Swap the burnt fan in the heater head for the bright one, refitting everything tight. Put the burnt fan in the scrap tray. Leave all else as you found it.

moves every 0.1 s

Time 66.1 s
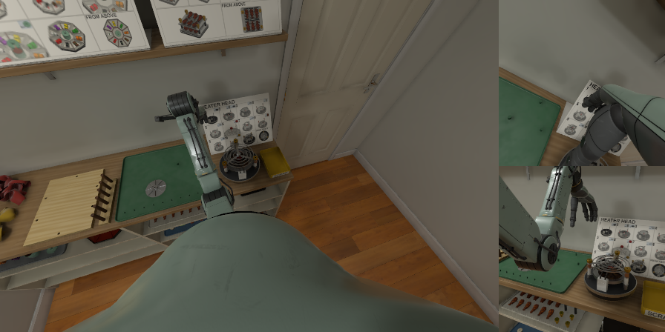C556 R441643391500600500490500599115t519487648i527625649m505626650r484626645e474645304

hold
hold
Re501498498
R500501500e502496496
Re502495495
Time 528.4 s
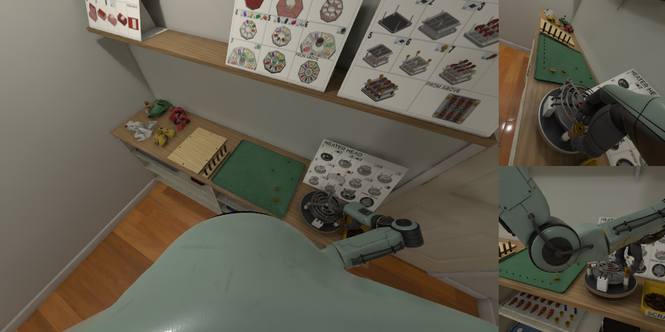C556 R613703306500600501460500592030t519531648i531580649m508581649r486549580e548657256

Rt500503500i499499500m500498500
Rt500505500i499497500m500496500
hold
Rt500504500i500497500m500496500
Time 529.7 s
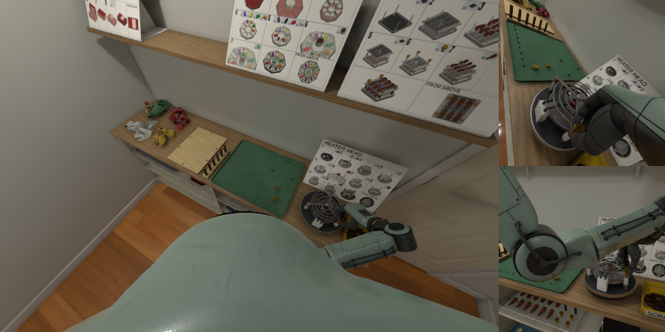C556 R613703306500600500492500600018t519535648i530573650m508572650r486549578e539662253

R499500500500536500500i499493498m499491497r500500497
R499500500500536500500m499491496r500500497
R499500500500536499500r500500497
R499500500500536499500t502513497r500501497
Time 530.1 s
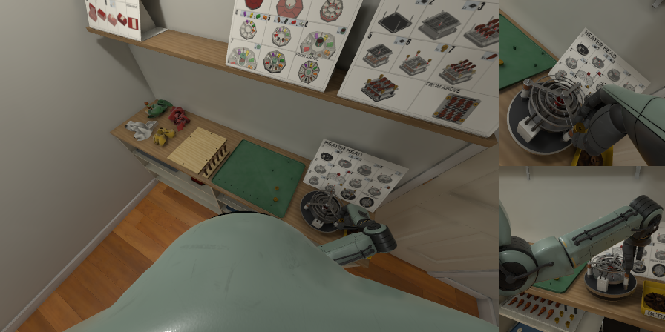C556 R613704306499600500545500589017t519536648i531572650m508572650r486549573e525667251

R499500499500534499500r500501497
R499500499500533499500
R499500500500532500500r500501497
R499500500500532500500
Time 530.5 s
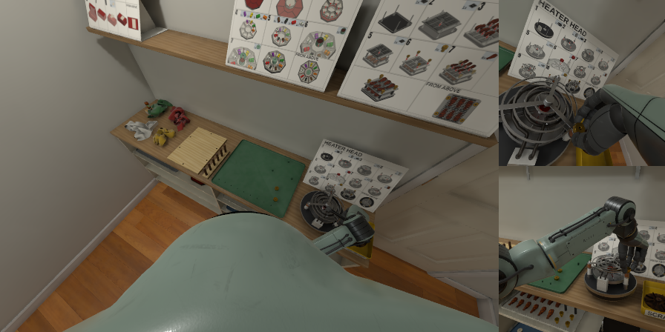C556 R613703306500600501583500556017t519536648i531572650m508572650r486550570e516668250

R499500500499532499500
R499500500499531499500r500501498
R499500500500531500500
R499500500500532500500
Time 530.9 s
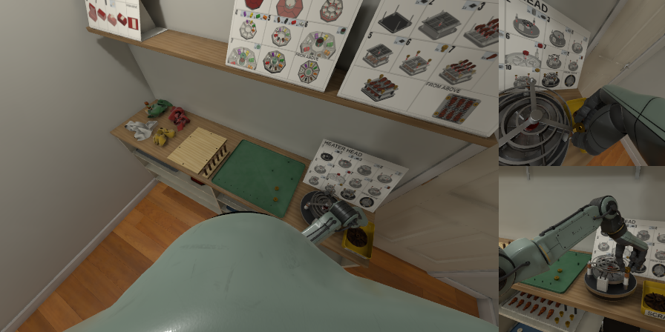C556 R613703306500600501599500511017t519536648i531572650m508572650r486551567e514668251

R499500500499534500500
R500500501499535501500
R500500501499535501500
R500500501499536500500
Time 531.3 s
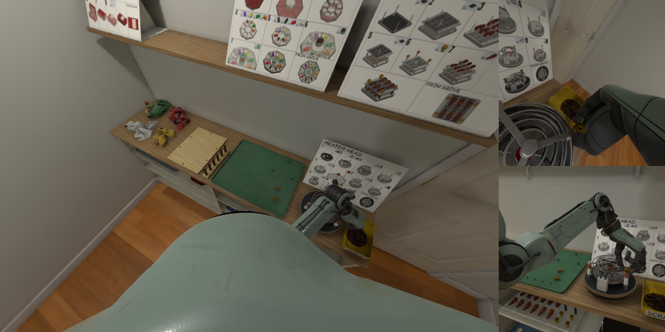C556 R613704306500600501592500460017t520536649i531572650m508572650r486551567e520667259

R499500501499533500500
R500500500500528501500
R500500500500519501500
R500500501499509501500
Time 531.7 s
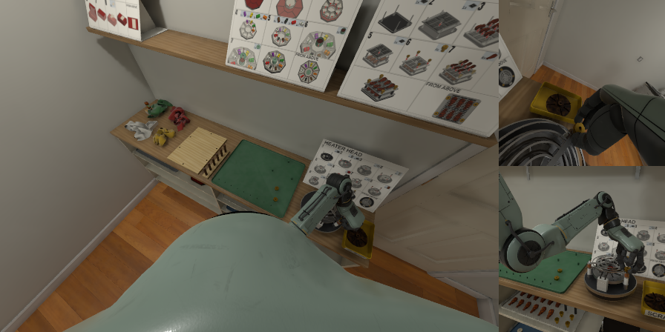C556 R613704306501600501567500426017t519536649i531572650m508572650r486551567e527663267

Rt501512497i499495499m500493498
Rt500509498i499496499m500494498
R499500500
Rt500505499i500498499m500496499
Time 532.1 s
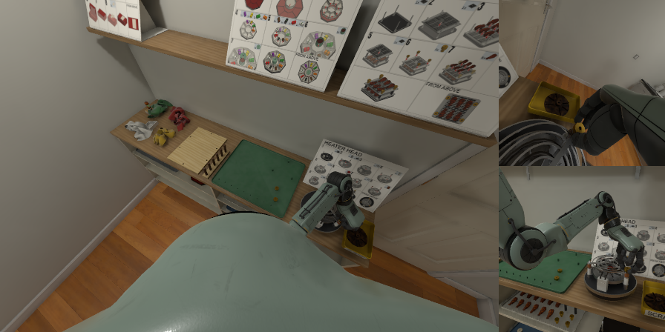C556 R613703306500600500566500425018t519536649i531572650m508572650r486551567e528663269

Rt500501500i500499500m500499500
R500500500500495500500t500499500i500501500m500501500
R500500500500487500500
R499501500500478500500t500499500i500501500
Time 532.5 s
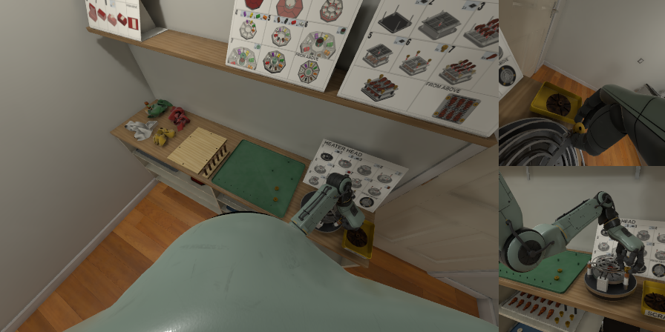C556 R613703306500600499573500431021t519534649i531574650m508573651r486551567e526664267

R499501500501470500500i500501500m500501500
R500500500501465500500t500496500i500504500m500505500
R500499500500463499500i500508499m500509499r500498505
R500499500500464499500i500506499r500499506
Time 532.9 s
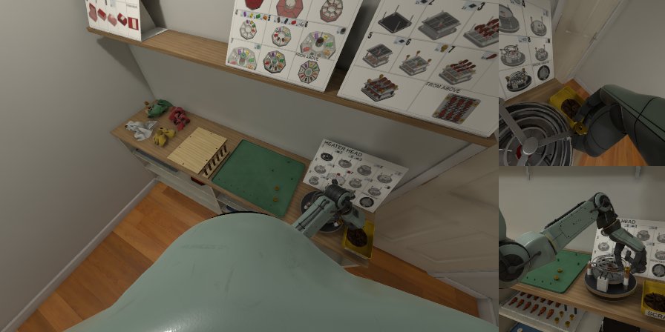C556 R613704306500600499597500475028t519531649i531578650m508578650r486551568e518667257

R500500500501466500500t501500500i500503500m500503500r500500508
R500500500501467500500r500499507
R500500499501468499500m500499500
R500500499501469499500r500498504
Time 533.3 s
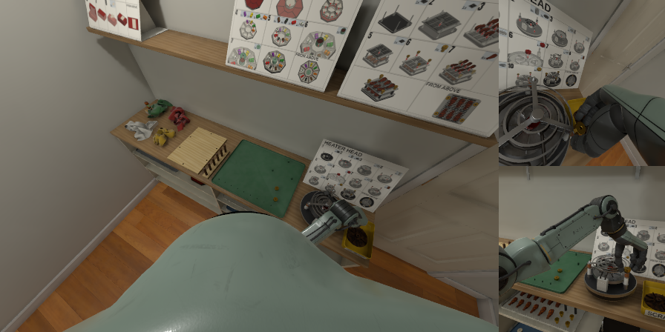C556 R613704306500600499597500525031t520531649i531581650m508581650r486549578e514669251

R500499500501470500500
R501499500501470500500
R501500499501469500500
R500500499500467501500
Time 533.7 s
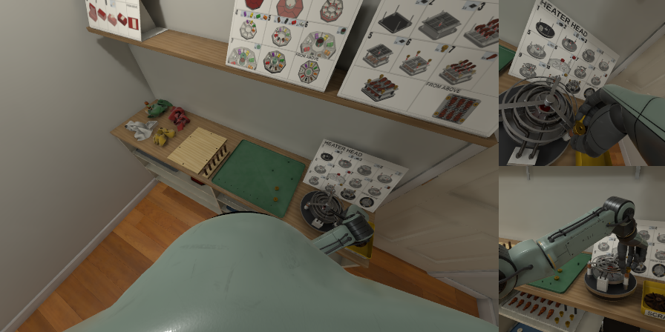C556 R613703306501600500575500566031t520531649i531581650m508581650r486548580e517668250

R500500500500466501500
R501500500501465500500
R501500500500465501500
R500500500500464501500
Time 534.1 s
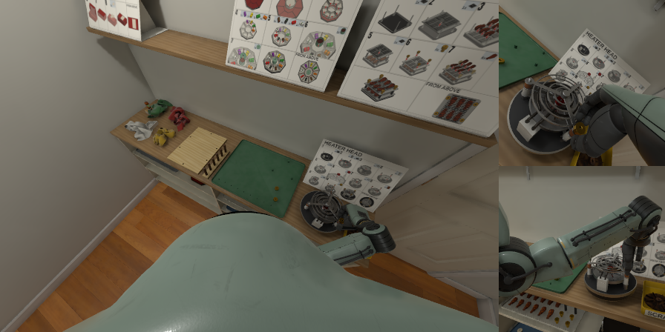C556 R613704306501600500531500595031t520531649i531581650m508581650r486548580e528666251

R500500500500464501500
R500499500500464501500
R500499499500466501500
R500499499500472501500
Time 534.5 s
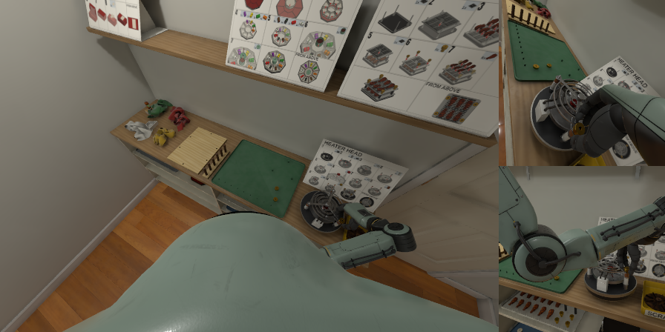C556 R613704306501600501478500598031t520531649i531581650m508581650r486548580e542660254

R500499500499480501500
R500499500499490501500
hold
hold
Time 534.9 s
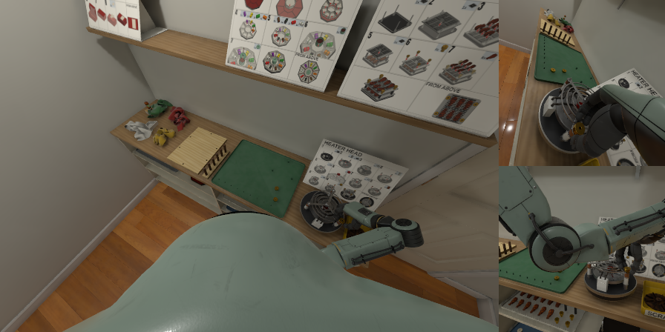C556 R613703306500600500460500592031t520531649i531581650m508581650r486548580e548657256

hold
Rt500503500i500497500m500497500
Rt500506500i500494500m500495500
Rm500495500
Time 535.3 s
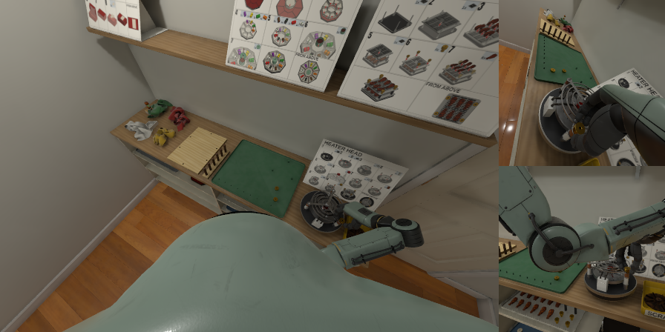C556 R613703306500600500461500592026t520534649i531578650m508578650r486548580e548657256

Rt500505500i500494500m500495500
R500500500500501500500t499500500i500494500m500495500
Ri500494500m500495500
Rt500504499i499498499m500499499
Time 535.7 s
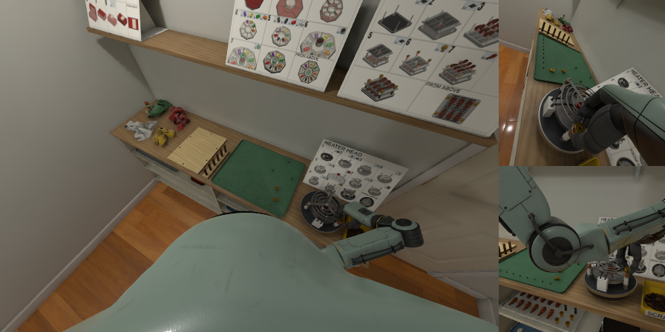C556 R613703306500600500461500592019t519535649i531572651m508573650r486548580e548657256

R500501500500502500500t501511497i499497498m500498498r500501498
R500500499500510500500t502516496i499496498m500496498r500500496
R500500500500519500500t502516496i499494498m500495498
R499500500500527499500m500494498r500500496
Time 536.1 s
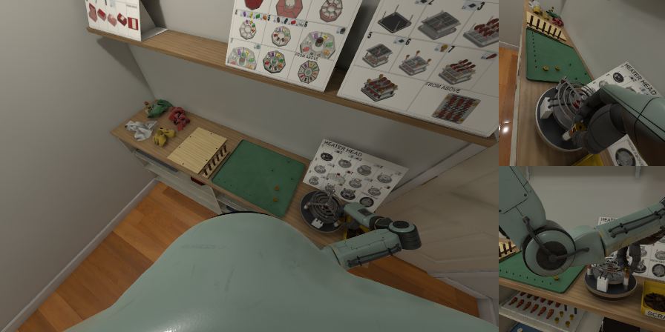C556 R613704306499600500476500597016t519538649i531573650m508573650r486548576e544660255

R499500501500533499500i498493498r500500497
R500500501500536500500r500500497
R500500501500536500500r500501497
R500500501500536499500
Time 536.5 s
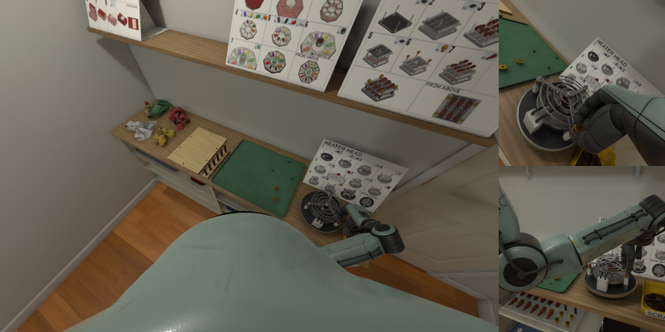C556 R613704306499600500528501596016t519538649i531573650m508573650r486549572e530665252

R500500501500536499500r500501497
R500500500500534499500
R500500500500533499500r500501497
R500500501500533499500
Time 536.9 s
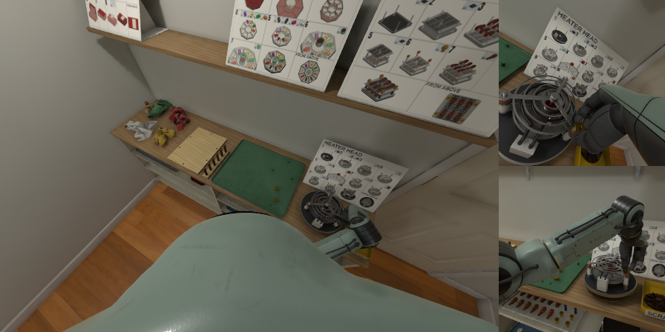C556 R613703306499600500572500569016t519538649i531573650m508573650r486550569e518668250

R500500501500532499500
R500500500500531499500r500501499
R500500500500531500500
R501500500499531500500
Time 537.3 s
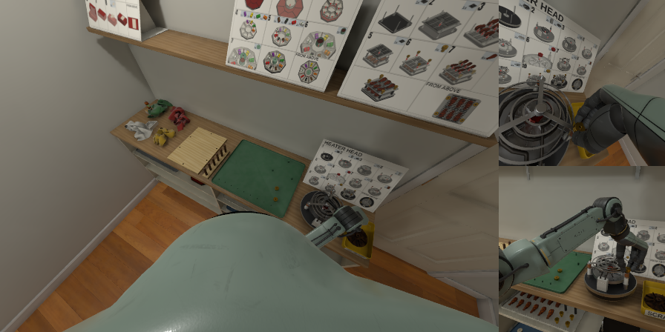C556 R613703306500600501596500527016t520538649i531573650m508573650r486551568e514669250

R501500500499532500500
R500500500500533500500
R500501500500534500500
R501501500499535500500
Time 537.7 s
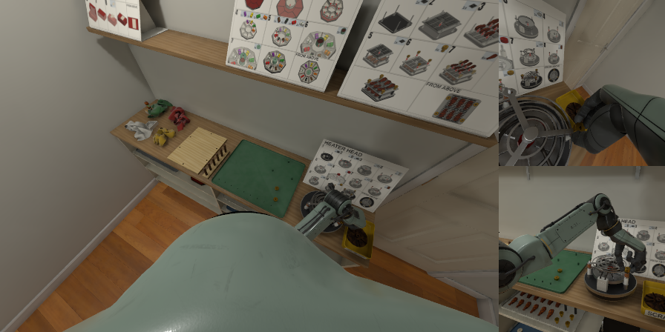C556 R613704306501600501597500478016t520538649i531573650m508573650r486551567e517668256

R500500500499536501500
R500500500500535501500
R501501500500530501500
R500500499499523501500
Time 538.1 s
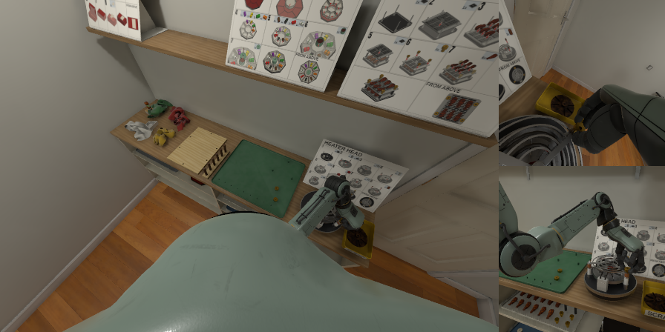C556 R613704306501600501574500433016t519538649i531572650m508573650r486551567e525664265

R500500499499513501500
hold
hold
Rt502511497i499495498m500496498
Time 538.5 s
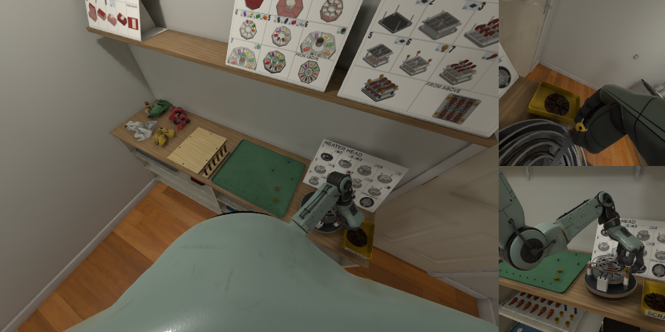C556 R613703306500600500566500425016t519538649i531572650m508573650r486551567e528663268

R500501499500498500500t501504499i500498499m500499499
R500501499500490500500t500499500i500501500m500501500
R500500500500481500500
R500500500500472500500i500501500m500501500
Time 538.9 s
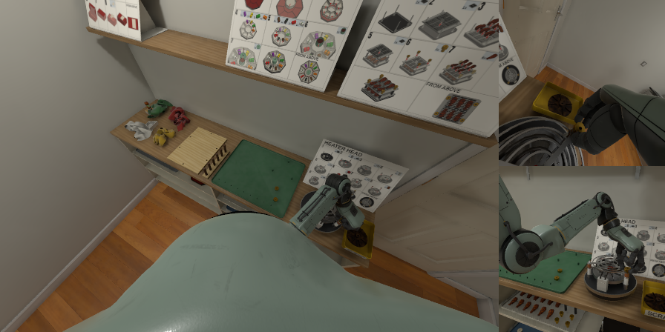C556 R613704306500600499576499435019t520536649i531574650m508574650r486551567e525664265

R500500500501466500500t499500500i500501500m500501500
R499500499501464500500t499498500i500503500m500503500
R499500499500464500500t499494499i500507500m500507500r500499503
R500500499500465500500m500506500r500498507
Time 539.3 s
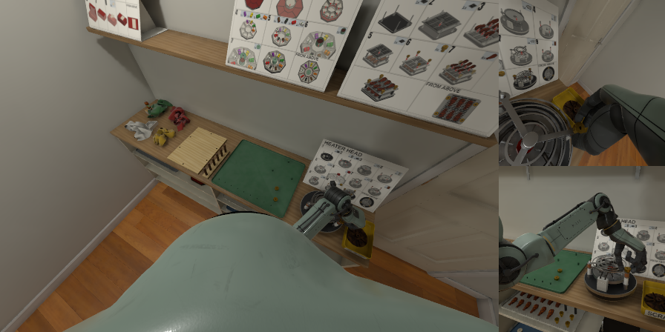C556 R613704306500600499598500482025t519533649i531577650m508578650r486551568e517668256

R500500500501466500500t500497500m500503500r500497508
R500500500501467499500t501500500r500498508
R500500500501469499500
R500500500501470500500r500500503
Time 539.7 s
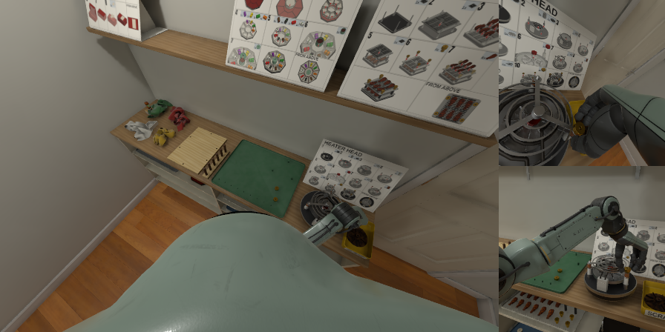C556 R613704306500600499595500531031t519531649i531581650m508581650r486548578e514669250

R500500500501469500500t500501500
R500500500501468500500r500500501
R501500500501468500500
R501500500500467501500
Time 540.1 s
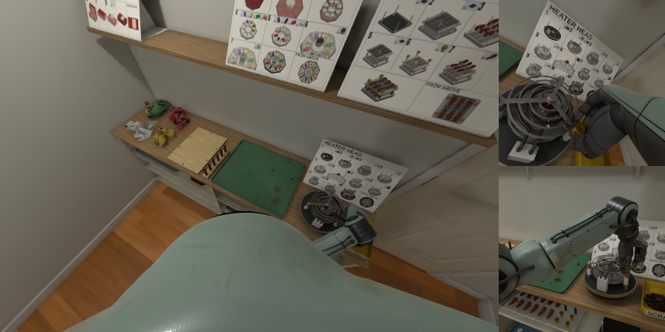C556 R613704306501600500570500572031t520531649i531581650m508581650r486548579e518668250

R500499500500466501500
R500499500500465501500
R500500499500464501500
R500500500500464501500
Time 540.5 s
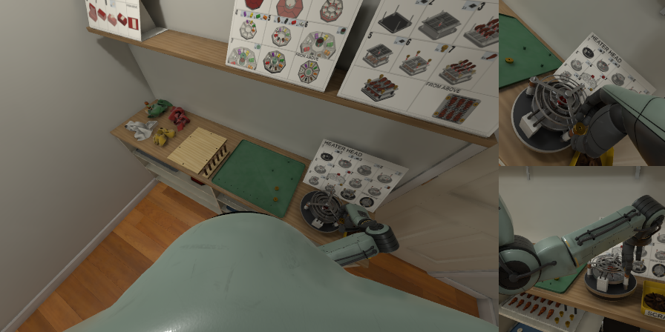C556 R613704306501600500524500597031t520531649i531581650m508581650r486548579e530665252

R500500500500463501500
R500499500500464501500
R500499500500469501500
R500499500500476501500
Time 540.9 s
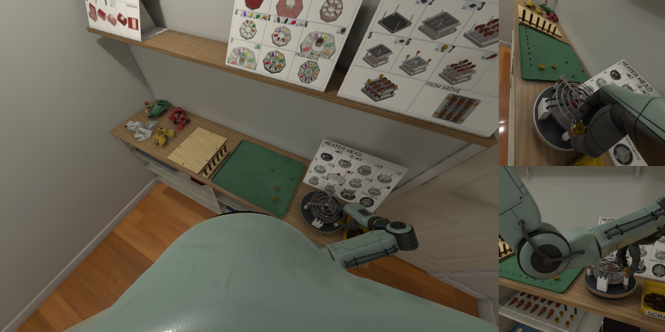C556 R613704306501600500472500596031t520531649i531581650m508581650r486548579e544659255

R500499500500486501500
hold
hold
hold
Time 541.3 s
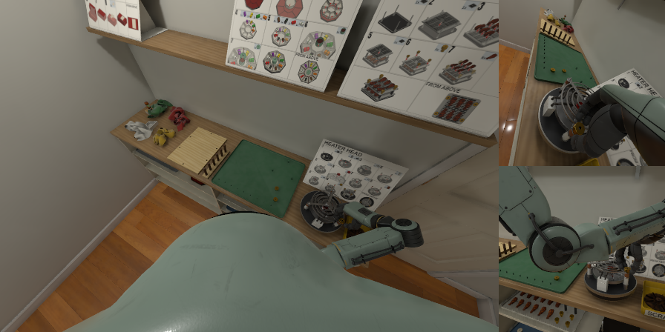C556 R613703306500600500460500592031t520531649i531581650m508581650r486548579e548657256

Rt500501500i500499500m500499500
Rt500504500i500495500m500496500
Rt500504500m500495500
R500500500500501500500t500504500i500495500m500495500
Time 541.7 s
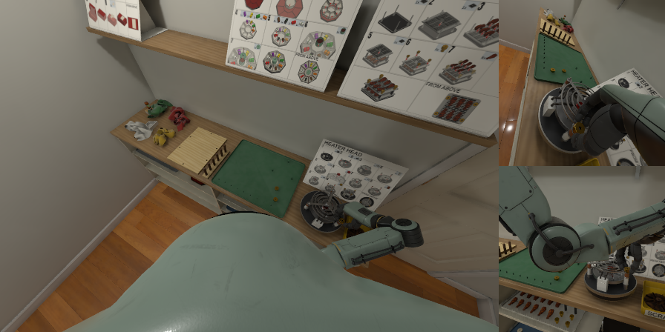C556 R613703306500600500461500592023t520534649i531577650m508577650r486548579e548657256

Rt500499500i500495500m500495500
R499500500i500495500m500495500
Ri500494500m500495500
R500500500500502500500t500503499i500498499m500499499
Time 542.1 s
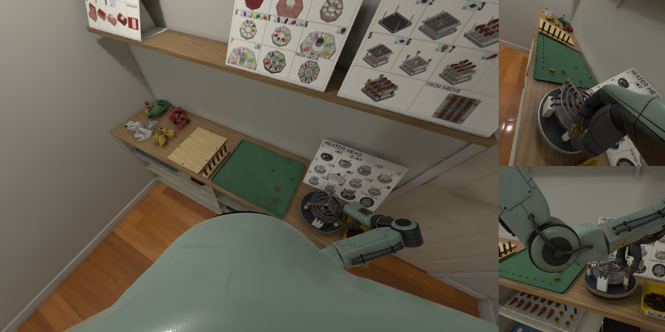C556 R613703306500600500461500592020t519533649i531572651m508572650r486548579e548657256

R500500499500510500500t501510498i499497498m500498498r500501498
R500500499500519500500t501515496i498495497m500495497r500500496
R500500499500527500500t502515497i498493498
R500500500500533500500t502509498i499495499m499495498r500500497
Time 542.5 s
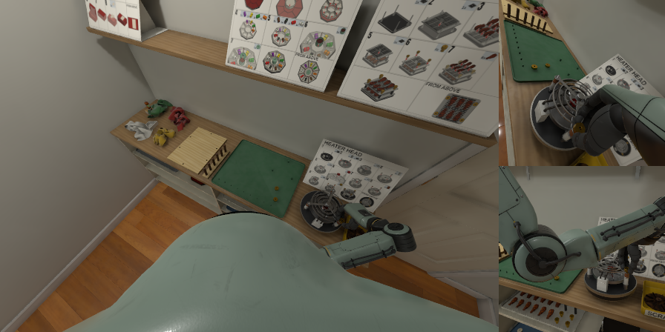C556 R613704306499600500493500600017t519536648i530572650m509573649r486548576e541661254

R500500500500536499500t502509498m499494498r500500497
R500500500500536499500t502511497i499494498r500500497
R500500500500536500500t502512497i499494498m500493497r500501497
R500500500500536500500t503513497i499493498m500493497r500501497
